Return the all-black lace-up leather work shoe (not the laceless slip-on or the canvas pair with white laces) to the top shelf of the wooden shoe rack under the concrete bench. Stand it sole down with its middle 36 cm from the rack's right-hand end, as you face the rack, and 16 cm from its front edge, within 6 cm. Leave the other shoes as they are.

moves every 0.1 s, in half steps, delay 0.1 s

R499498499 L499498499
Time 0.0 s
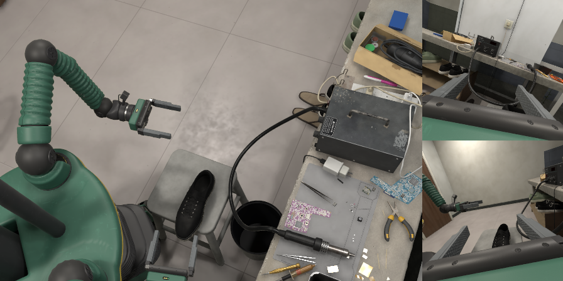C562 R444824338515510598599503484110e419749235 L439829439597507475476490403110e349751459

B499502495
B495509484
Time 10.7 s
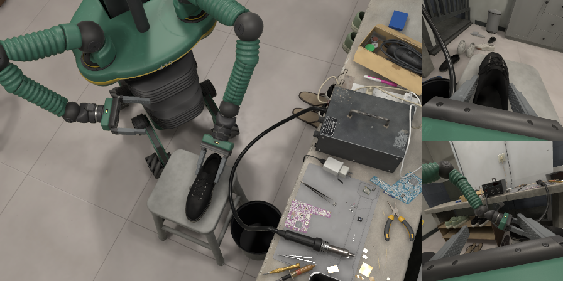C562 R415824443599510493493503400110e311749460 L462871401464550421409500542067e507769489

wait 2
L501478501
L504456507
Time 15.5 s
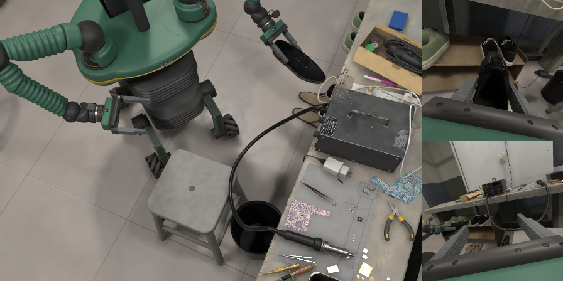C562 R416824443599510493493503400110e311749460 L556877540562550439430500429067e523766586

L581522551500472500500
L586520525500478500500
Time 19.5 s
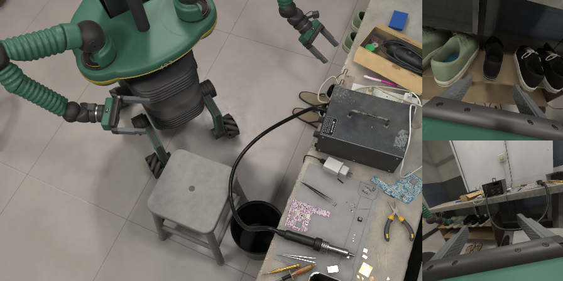C562 R416824443599510493493503400110e311749460 L594882543567559455445500417090e528767577

hold
L497498500500500500500
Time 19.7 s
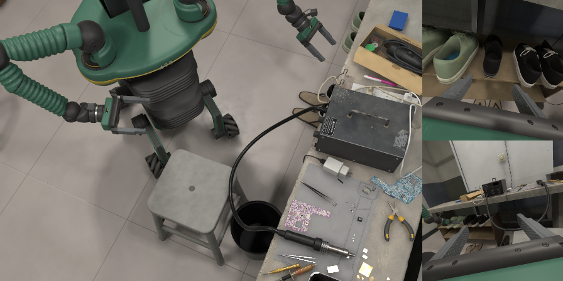C562 R416824443599510493493503400110e311749460 L592882544566560455443500418090e527765578

hold
L500496500
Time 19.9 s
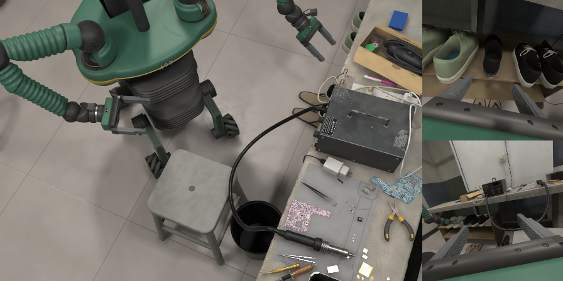C562 R416824443599510493493503400110e311749460 L592882544566560455443500418090e527765578

hold
hold
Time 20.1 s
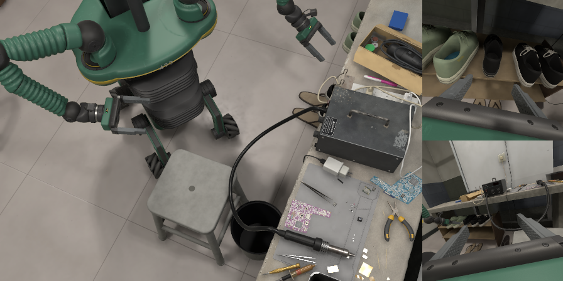C562 R416824443599510493493503400110e311749460 L592882544566560455443500418090e527765578

hold
hold
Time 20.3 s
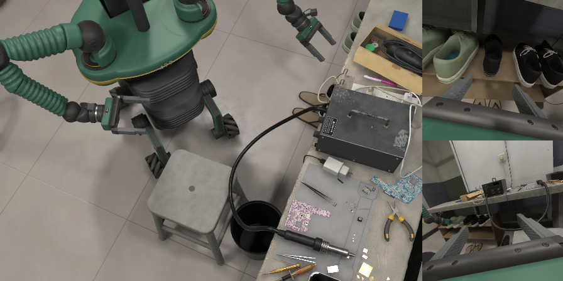C562 R416824443599510493493503400110e311749460 L592882544566560455443500418090e527765578

hold
hold
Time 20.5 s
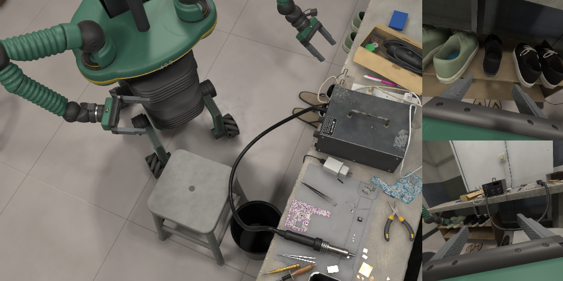C562 R416824443599510493493503400110e311749460 L592882544566560455443500418090e527765578

hold
hold
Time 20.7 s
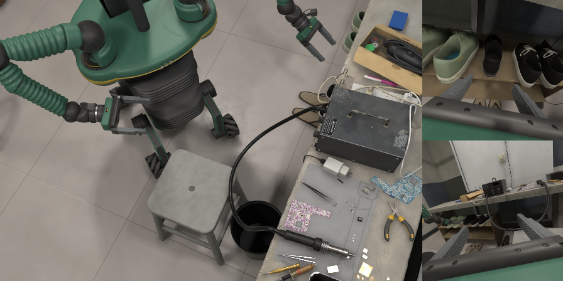C562 R416824443599510493493503400110e311749460 L592882544566560455443500418090e527765578

done
